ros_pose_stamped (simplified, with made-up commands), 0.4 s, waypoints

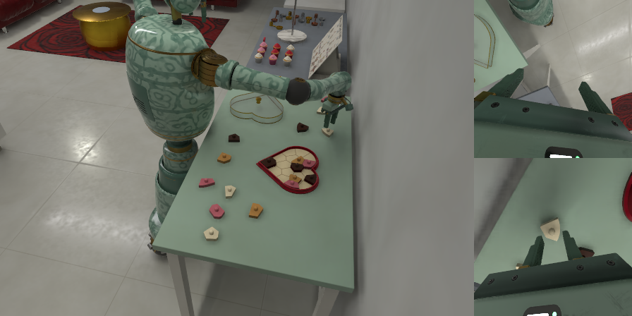R 515 -474 931, -1 0 -100, -100 -6 1, 38. L 334 300 1220, 0 0 -100, 0 100 0, 110. Base. Camera -582 -1202 1842, 46 58 -67, 79 -61 1
right_pose: {position: {x: 0.5153, y: -0.4735, z: 0.9305}, orientation: {x: 0.727, y: -0.686, z: -0.005, w: 0.004}}
right_gripper: {position: 0.0381}
left_pose: {position: {x: 0.3343, y: 0.2997, z: 1.2196}, orientation: {x: 0.000, y: 1.000, z: 0.001, w: 0.001}}
left_gripper: {position: 0.1100}
base: {forward: 0.0000, left: 0.0000, turn_left: 0.000}

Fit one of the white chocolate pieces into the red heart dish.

right_pose: {position: {x: 0.5179, y: -0.4729, z: 0.8997}, orientation: {x: 0.726, y: -0.687, z: 0.000, w: 0.004}}
left_pose: {position: {x: 0.3342, y: 0.2996, z: 1.2196}, orientation: {x: 0.000, y: 1.000, z: 0.001, w: 0.001}}
base: {forward: 0.0001, left: 0.0001, turn_left: 0.000}
